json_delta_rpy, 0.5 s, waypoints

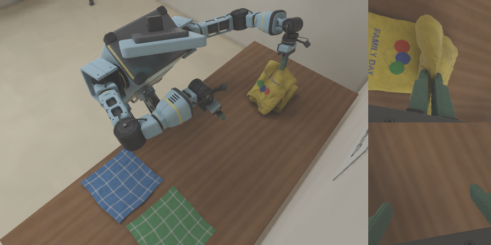R 482 30 986, 12 49 -86, 97 -24 0, 109. L 569 477 1007, 24 -25 -94, 0 -97 26, 7. Base. Camera 879 -669 1903, -39 47 -79, 74 67 4

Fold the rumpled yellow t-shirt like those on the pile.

{"right": {"position": {"x": 0.1, "y": 0.1, "z": 0.0}}, "left": {"position": {"x": -3.9, "y": -59.6, "z": 64.6}, "rotation": {"roll": 8.1, "pitch": 0.1, "yaw": -0.2}}}
